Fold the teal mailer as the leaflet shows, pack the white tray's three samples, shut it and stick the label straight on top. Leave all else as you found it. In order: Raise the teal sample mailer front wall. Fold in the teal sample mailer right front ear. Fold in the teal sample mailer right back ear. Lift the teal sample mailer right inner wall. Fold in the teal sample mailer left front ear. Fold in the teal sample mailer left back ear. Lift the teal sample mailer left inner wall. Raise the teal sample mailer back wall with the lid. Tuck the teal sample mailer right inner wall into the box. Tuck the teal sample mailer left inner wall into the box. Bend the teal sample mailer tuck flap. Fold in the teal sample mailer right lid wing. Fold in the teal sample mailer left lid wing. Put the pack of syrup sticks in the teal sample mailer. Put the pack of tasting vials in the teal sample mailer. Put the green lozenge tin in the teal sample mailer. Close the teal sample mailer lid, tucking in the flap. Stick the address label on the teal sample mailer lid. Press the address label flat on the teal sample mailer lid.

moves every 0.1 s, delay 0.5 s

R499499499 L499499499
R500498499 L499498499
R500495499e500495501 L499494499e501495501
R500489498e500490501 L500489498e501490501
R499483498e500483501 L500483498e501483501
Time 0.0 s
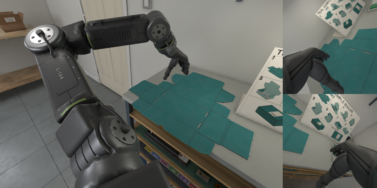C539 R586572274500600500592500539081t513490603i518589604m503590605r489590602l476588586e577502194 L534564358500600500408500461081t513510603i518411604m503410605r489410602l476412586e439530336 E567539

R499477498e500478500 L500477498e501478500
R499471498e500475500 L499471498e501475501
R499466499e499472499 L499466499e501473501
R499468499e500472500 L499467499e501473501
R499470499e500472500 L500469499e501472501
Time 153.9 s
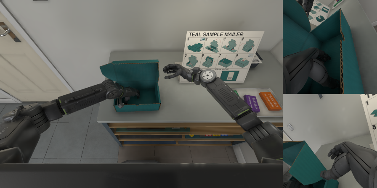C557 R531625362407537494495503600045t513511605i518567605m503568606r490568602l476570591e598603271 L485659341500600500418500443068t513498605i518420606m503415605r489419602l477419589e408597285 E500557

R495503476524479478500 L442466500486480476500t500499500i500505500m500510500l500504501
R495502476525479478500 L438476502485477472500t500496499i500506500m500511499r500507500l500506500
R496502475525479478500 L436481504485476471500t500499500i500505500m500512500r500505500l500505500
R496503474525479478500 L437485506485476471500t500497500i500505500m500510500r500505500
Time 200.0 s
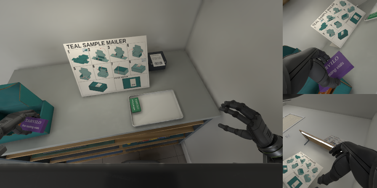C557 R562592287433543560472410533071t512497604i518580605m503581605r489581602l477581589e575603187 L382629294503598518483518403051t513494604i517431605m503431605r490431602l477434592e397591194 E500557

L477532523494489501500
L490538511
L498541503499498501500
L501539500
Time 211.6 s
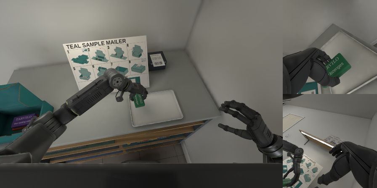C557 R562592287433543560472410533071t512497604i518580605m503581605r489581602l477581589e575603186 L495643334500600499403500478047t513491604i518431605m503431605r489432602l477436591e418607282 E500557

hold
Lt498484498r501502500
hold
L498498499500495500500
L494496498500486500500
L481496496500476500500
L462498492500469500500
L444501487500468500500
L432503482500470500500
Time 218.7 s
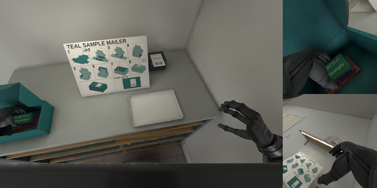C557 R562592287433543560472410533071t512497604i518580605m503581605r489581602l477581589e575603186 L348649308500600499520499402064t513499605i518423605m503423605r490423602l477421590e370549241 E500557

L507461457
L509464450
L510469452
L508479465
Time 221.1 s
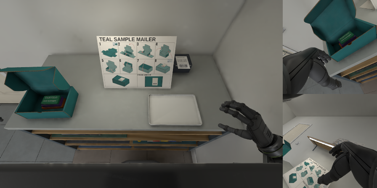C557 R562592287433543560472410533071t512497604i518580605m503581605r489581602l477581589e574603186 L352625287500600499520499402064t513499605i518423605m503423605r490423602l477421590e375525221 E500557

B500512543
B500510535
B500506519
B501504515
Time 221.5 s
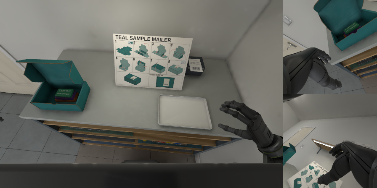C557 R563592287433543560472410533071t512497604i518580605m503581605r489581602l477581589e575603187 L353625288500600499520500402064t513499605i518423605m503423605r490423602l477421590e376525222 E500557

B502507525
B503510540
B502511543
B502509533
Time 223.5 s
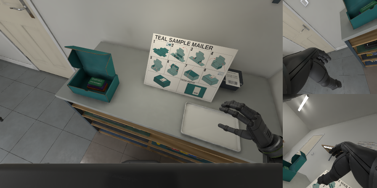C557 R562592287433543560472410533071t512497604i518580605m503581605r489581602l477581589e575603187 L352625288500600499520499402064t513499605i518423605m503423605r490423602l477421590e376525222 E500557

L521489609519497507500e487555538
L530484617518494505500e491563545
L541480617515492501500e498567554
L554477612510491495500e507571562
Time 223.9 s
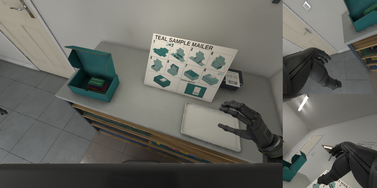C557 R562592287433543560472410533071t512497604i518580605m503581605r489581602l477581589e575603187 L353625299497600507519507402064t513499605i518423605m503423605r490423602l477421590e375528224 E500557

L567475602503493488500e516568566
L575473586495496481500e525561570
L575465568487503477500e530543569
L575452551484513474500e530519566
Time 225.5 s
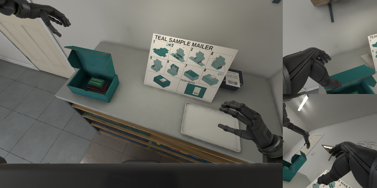C557 R562592286433543560472410533071t512497604i518580605m503581605r489581602l477581589e575603186 L420569376548588494477506403064t513499605i517423605m503423605r490423602l477421590e389558287 E500557

hold
hold
hold
hold
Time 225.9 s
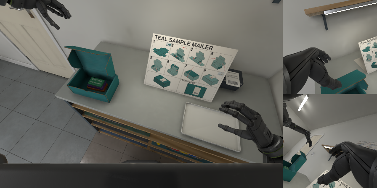C557 R562592286433543560472410533071t512497604i518580605m503581605r489581602l477581589e575603186 L422564376550586493471509405064t513499605i517423605m503423605r490423602l477421590e389556288 E500557

L500500498
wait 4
R499502500499499501500
R495506503496498503500e499505506
R489512508491495507500e497511512
R482518514486493510500e496518519
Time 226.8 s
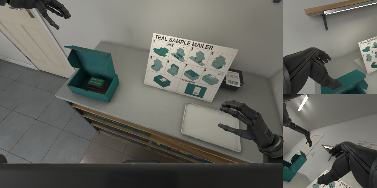C557 R562592286433543560472410533071t512497604i518580605m503581605r489581602l477581589e575603186 L422564375550586493471509405064t513499605i517423605m503423605r490423602l477421590e389556288 E500557

R473523520481490513500e495523527
R463527525476487515500e494528535
R453530530471484516500e493531543
R442531534466481516500e492532551
R431530537461479514500e491532559
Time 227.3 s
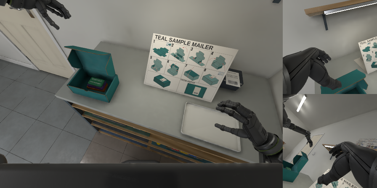C557 R559595289428544554476411539071t512497604i518580605m503581605r489581602l477581589e574606189 L422564375550586493471509405064t513499605i517423605m503423605r490423602l477421590e389556288 E500557

R420528539457478510500e490529567
R411525538454478504500e489526573
R405522536453480497500e488520579
R402520533453484489500e487513583
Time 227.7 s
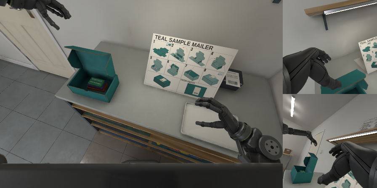C557 R545605297413542528482423561071t512497604i518580605m503581605r489581602l477581589e572616202 L422564375550586493471509405064t513499605i517423605m503423605r490423602l477421590e389556287 E500557

R403520529456489481500e487506585
R409520526460496475500e487498585
R418521525466504470500e487490583
R430522525474513466500e487483580
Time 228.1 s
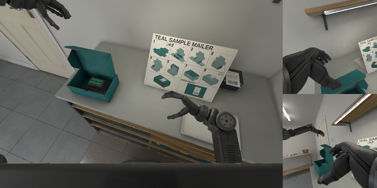C557 R517613308408537485469458585071t512497604i518580605m503581605r489581602l477581589e568625224 L422564375550586493471509405064t513499605i517423605m503423605r490423602l477421590e389556287 E500557

R443522528483520465500e488477576
R457520532493526467500e489473570
R470516536501529472500e490470564
R481510539508531477500e492468556
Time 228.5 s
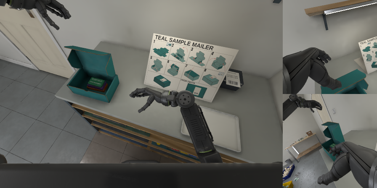C557 R487621316420543457456509589071t512497604i518580605m503581605r489581602l477581589e564626250 L422564375550586493471509405064t513499605i517423605m503423605r490423602l477421590e389556287 E500557

R489504540514530482500e493468549
R496498539517527487500e493469542
R500494535518523491500e494472534
R502491530517518495500e496476527
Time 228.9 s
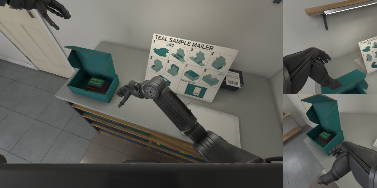C557 R471629326431564467487534593071t512498604i518580605m503581605r489581602l477581589e561618273 L422565375550586493471509405064t513499605i517423605m503423605r490423602l477421590e389556286 E500557

R502491523514514497500e496481520
R502492515510509499500e497487513
R502495508506505500500e498493507
hold
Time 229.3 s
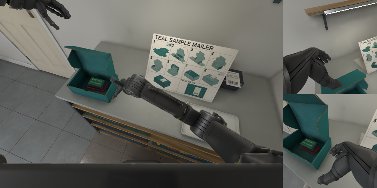C557 R468630338437578495518521596071t512498604i518580605m503581605r489581602l477581589e559610285 L422565375550586493471509405064t513499605i517423605m503423605r490423602l477421590e389556286 E500557

hold
hold
hold
hold
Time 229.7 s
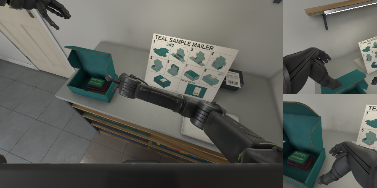C557 R468628347441579516533506594071t512498604i518580605m503581605r489581602l477581589e558604292 L422565375550586493471509405064t513499605i517423605m503423605r490423602l477421590e389556286 E500557

hold
R502499499
R503499499
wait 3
R495503501t500502500i500499500m500499500r500499500l500499500 L509512503t500499500i500501500m500501500r500501500l500501500
R490506503t500505500i500497500r500497500 L517525507t500496500i500502500r500503500l500502501
R485509504t500512501i500494501m500497500 L524535511500499500500t500491501i500505501m500502500
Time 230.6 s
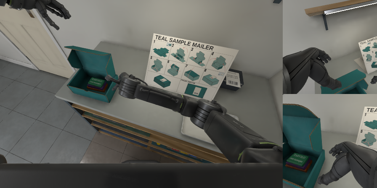C557 R469627347441579518534504594071t512498604i518580605m503581605r489581602l477581589e558603293 L422564375550586493471509405064t513499605i517423605m503423605r490423602l477421590e389556286 E500557

R483509505t500502500i500499500m500499500r500497500l499500500 L526539512t500497500i500503500m500504500r500503500l500503501
R483509505t500505500i500497500m500497500l499501500 L526540512t500497500m500502500
R484509505t500497500i500500499 L525538511t500501500i500499500m500502500
R489506503500499500500 L519527508t500499500i500501500
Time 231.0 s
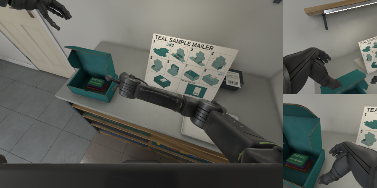C557 R468628348441579518534504594068t513500604i518579605m503580605r490580602l477578591e557603293 L424567376550586493471509405062t513498605i517424605m503423605r490424602l477422591e390557287 E500557

Rt500497500i500501500 Lt500501500i500501500
hold
hold
hold
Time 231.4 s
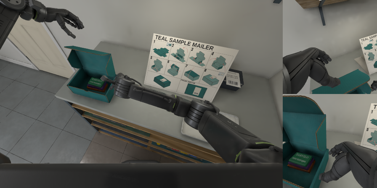C557 R463631350441579518534504594059t513505605i518576605m503578605r490577602l477577591e552603293 L431579380550586493472509405054t513493605i517427605m503426605r490426602l477425592e392562289 E500557

L501499498
hold
R500501499 L501501498
R496509500 L501506499
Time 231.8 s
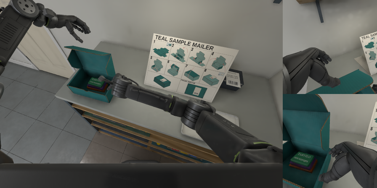C557 R460633350441579517533505594062t512502605i518576605m503577605r490577602l476578591e549603293 L434584382550586493472509404054t513494605i517427606m503427605r490427602l477425592e394565290 E500557

R492517501e489501499 L502512500
R492521502e488501498 L502517500
R494518501e490501498 L502520500
R498514500e494502498 L501522500
R500510499e496502498 L501523498
R501506499e497501499 L500521491
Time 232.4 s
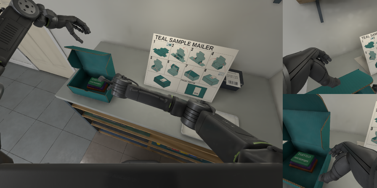C557 R459634351441579517533505594062t512502605i518576605m503577605r490577602l476578591e548604293 L434585382550586493472509404054t513494605i517427606m503427605r490427602l477425592e394566290 E500557

L497518483501500500500
L492519472503500499500
Rt497500500i498500500 L488522463506500498500t500499500i500502500m500503500r500503500l500503500
R500505499500501499500i497500500 L487527456510500497500t499497500i500504500m500505500r500505500l500505500
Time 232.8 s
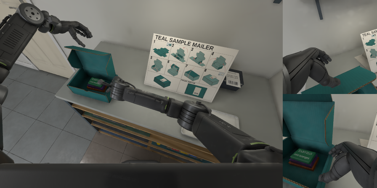C557 R457640351441579517533505594062t513502605i518576605m503577605r490577602l476578591e546604292 L435591382550586493472509404054t513494605i517427606m503427605r490427602l477425592e395568290 E500557

Rt496500499 L487531453513500496500t499497500l500503500
L489535457515500495500t499494500i500503500m500502500
Rt495500499i496500500 L491538465517500494500t499484498i500508499m500505499
Rt495500500i496499500 L494538474518501494500t498501500i500501500m500501500e493520463
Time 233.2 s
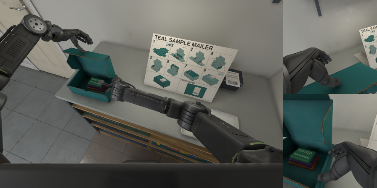C557 R457640352440578517533504594062t515502605i519576605m503577605r490577602l476578591e545604292 L433599377551586495472511405054t514494605i517428606m503427605r490427602l477426592e389572283 E500557

Rt494500500 L496538481519500494500t498501500l500502500
L497536486520500494500t498506500r500501500l500501500
R501505500i496498500 L497534489521499494500t498503500i500501500m500502500r500502500l500502500
Rt494500500 L497530492521499494500
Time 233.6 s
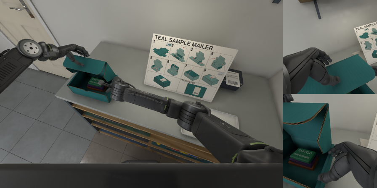C557 R457640352441579517533504594062t515502604i519577605m503577605r490577602l476578591e545604293 L429608364554584508473526407044t514488605i517432606m503431605r490431602l477429592e380577266 E500557

L497528494519499494500t499496500i500502500m500501500r500505500l500504500
Rt494499500 L498524495517499495500t499490499i500504500m500501500r500506500l500505500
Ri497498500 L498522495514499496500
Rt494499500 L499519494511499497500t498494499i500501499r500502500l500501500
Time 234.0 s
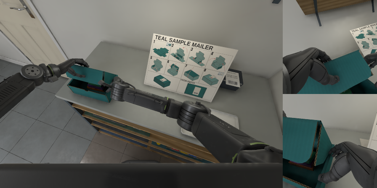C557 R457640352441579518533504594062t514502604i518577605m503577605r490577602l476578591e545604293 L428620358560576524475547415044t514489605i517433606m503432605r490431602l477431592e382587256 E500557

Ri497498500 L499517494t498500500i500497500m500499500r499499500l500497500
L499513495t498503500i500495500m500497500r499496500l500496500
Rt493499500i497498500 L499508496499500500500m500498500l499496500
L499504496493500502500t497505500i500495500m500495500r500495500l500496500e488489499
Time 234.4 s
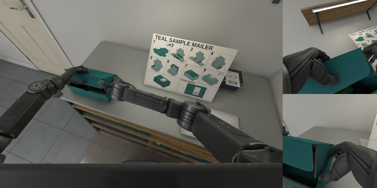C557 R457640352441579517533504594062t513502604i518577605m503577605r490577602l476578591e545604293 L427627356564567538478563425041t515488605i517435605m503433605r490434602l477434592e389599252 E500557

L499500496488500503500t497503500i500497500m500498500r500497500l500496500e478477501
R501506499t498502500i499497500m500499500 L499498495482500505500t497506500i500495500m500494500r500494499l500496500
Rt499508500i500495500m500497500 L499498493479500506500t497504500i500497500m500497500r500496499l500496500
Rt500515500i500491501m500496500 L498499491478500507500t497506499i500495500m500495500r500494499l500495499
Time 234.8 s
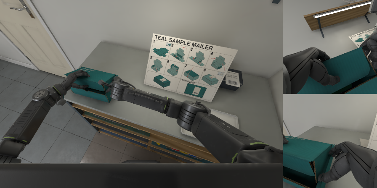C557 R457640352441579517533504594062t513502605i517577605m503577605r490577602l476578591e545604293 L426632354565562544480570432045t515490605i518432605m503432605r489431602l477432592e395606249 E500557

Rt499518499i499490500m500496500 L497502489479500506500t500503500i500496500r500496500l500496499
Rt498514499i499492500 L497508488481500506500t501503500i500495500m500496500r500496500l500496498
Rt497506499i498495500m501500500 L497512488483500505500t501502500i500496500m500497500r501497500l500496498
Rt496500500i498498500m500502500 L497516489486500504500r501499501
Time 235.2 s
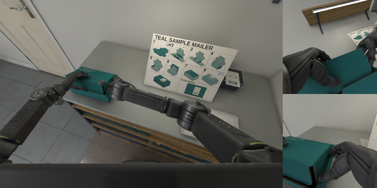C557 R457640352441579517533504594062t514502605i518576605m503576605r490577602l476578591e545604293 L426632352563570535478559423057t513496605i518427605m503426605r489425602l477426592e387597249 E500557

Rt496498500i498499500 L498517492489500503500r500502501l499497499
Rt496496500i498500500m500502500 L499516495493500502500m500502500r500504501l498497499
R501503499t496495500i498501500 L500514497m500503500r500506501l499499499
R501496499t496494500m500501500 L500511498498500501500m500504500r499507501
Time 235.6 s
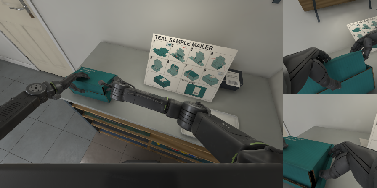C557 R457640352441579518533504594050t517511605i519574605m503572605r490577602l476578591e545604293 L425633349558579520475541412066t512500604i518423605m503420605r489417601l477421590e381588251 E500557

R503487498m500501500 Lr499509502l500501500
R509474497 L500491497r499508501
R515465495t499496499i500502500m500501500 L500476494
R514471495m500501500e515493507 L501474494
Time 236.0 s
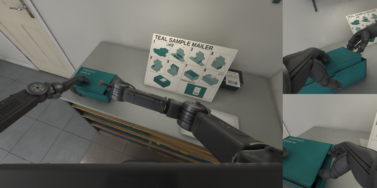C557 R457640352441579518533504594051t517511605i519574605m503574605r490577602l476578591e545604293 L424639346555583509473527408070t512501604i518420605m503417605r490413601l476418589e380585253 E500557

Lr500498500
Rt500499500
R501498499 Lr500497500
hold
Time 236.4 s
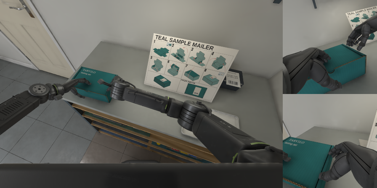C557 R459636351441579517533504594057t513505605i517575605m504575605r490577602l476578591e549603293 L424640345554584508473526407068t512501604i518420605m503420605r490421602l477419589e380583252 E500557

hold
hold
hold
hold
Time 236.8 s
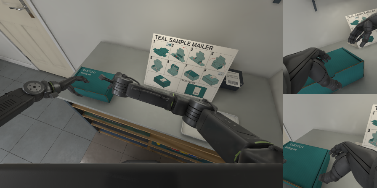C557 R461630351441579518534504594061t513503604i518576605m504576605r490577602l476578591e550602294 L424635344554584508473526407068t512501604i518420605m503420605r490421603l477419589e378580252 E500557

L501499499
hold
hold
R519498499500507501500t500507500i500494500m500494500r500494500l500495501 L500495498
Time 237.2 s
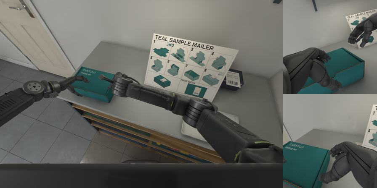C557 R462630350441579517534504594061t513502604i518576605m504576605r490577602l476578591e551602294 L424635344554584508473526407068t512501604i518420605m503420605r490420603l477419589e378580251 E500557

R536497499500514501500t500512500i500489500m500489500r500489500l500489501 L499493498
R543497499500516500500t500513500i500488500m500488500r500488500l500488501 L498492498
R540498498500514500500t500512500i500488500m500488500r500488500l500489500 L499493498
R533498498500512500500t500502500i500498500m500499500r500494500l500495500 L499494498
R526496497500510500500t500511498i500494499m500497499r500494500l500495500e491533463 L499495498
R528497498500510499500t500501500i500496500m500496500e470548438 L499495499
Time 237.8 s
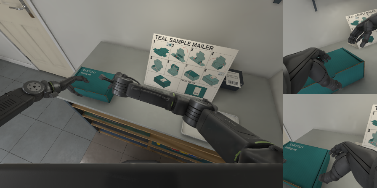C557 R462630350441579518535504594059t513504604i518575605m504575605r490576602l476577591e551602294 L424634344554584508473526407068t512501604i518420605m503420605r490420603l477419589e378580251 E500557

R541499497500513498500t500502500e455554418 L498494498
R560501496500517496500t500501500i500499500m500500501e455542417 L498491497
R574501494500519494500t501514497i500493498m500498499e463529427 L498490497
R581501492500519492500t500500501i499500500m500499500e473518441 L498489498
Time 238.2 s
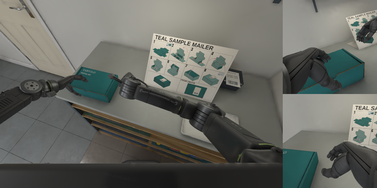C557 R476629351445579528551505586033t513517604i518562605m504563605r490561602l476562592e558607289 L423632344554584508473526407068t512501604i518420605m503420605r490420603l477419589e377578251 E500557

R582500491500516490500i500502501m500499500e484511455 L497489498
R580499491500514489500i500503501e494507466 L496489498
R578497490500511488500e505506475 L496489498
R577497489500508487500t500499500e515505481 L496489498
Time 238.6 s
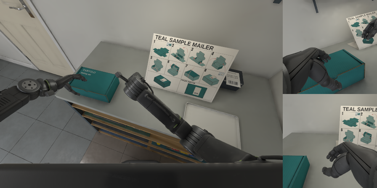C557 R486627350449579534560504580025t513521604i518558605m504559605r490558602l476560592e548620270 L422630344554584508473526407068t512501604i518420605m503420605r490420603l477419589e377577250 E500557

R578496489500506487500 L498491498
R578496489500504486500
R578496489501501485500
R577496489501499484500e550499486
